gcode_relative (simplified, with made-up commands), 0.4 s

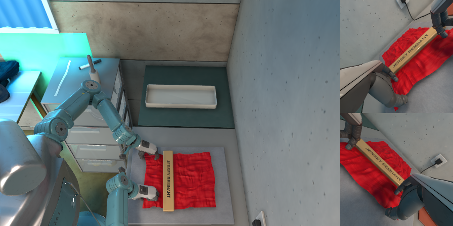R 446 115 34, -1 0 -100, 100 8 -1, 27, tips 15 17 125, 15 76 126, 6 43 75. L 431 314 36, 0 0 -100, -100 -8 0, 28, tips 15 -17 124, 15 -76 126, 6 -44 74. Camera 567 -306 1194, -4 62 -79, 100 6 0

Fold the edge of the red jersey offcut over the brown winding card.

T1 G91 G1 X0.1 Y0.0 Z-3.5 A0.0 B0.0 C0.0 S18.0
T1 M100 (thumb) 1.0 7.1 0.0
T1 M100 (index) 0.1 -4.8 -0.1
T2 G91 G1 X0.1 Y0.0 Z-4.1 A0.0 B0.0 C0.0 S19.4
T2 M100 (thumb) 0.1 -6.1 0.0
T2 M100 (index) 0.0 5.1 0.0
